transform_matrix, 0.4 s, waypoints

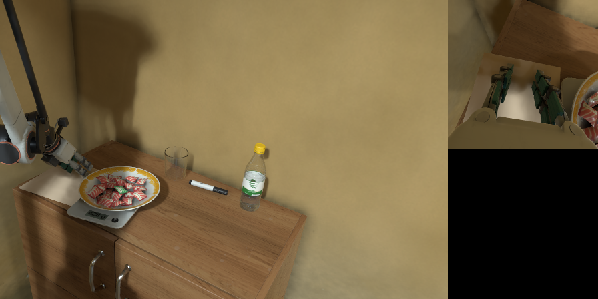R 755 -209 31, 48 -38 -79, -62 -79 0, 50. Camera -305 -297 659, 83 -32 -46, -30 -95 12
matrix: 0.622 -0.619 0.479 0.755 -0.489 -0.785 -0.380 -0.209 0.612 0.002 -0.791 0.031; gripper: 0.050

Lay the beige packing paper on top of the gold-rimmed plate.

matrix: 0.623 -0.619 0.478 0.755 -0.490 -0.785 -0.379 -0.209 0.610 0.002 -0.792 0.029; gripper: 0.031
